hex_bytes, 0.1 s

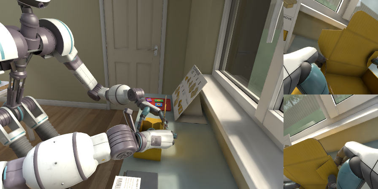R 92 436 595, 16 53 83, 98 0 -19, 0, tips 24 45 132, 28 72 134, 9 55 85. L 62 510 757, -9 56 -83, -99 0 11, 119, tips 23 11 152, 28 -132 152, 7 -124 156. Base. Camera 1346, 1 39 92, 100 -1 0

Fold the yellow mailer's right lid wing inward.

800800800800800800FF08008008007FF814801800800800800800800800800800207800800800800800800800800800800800800
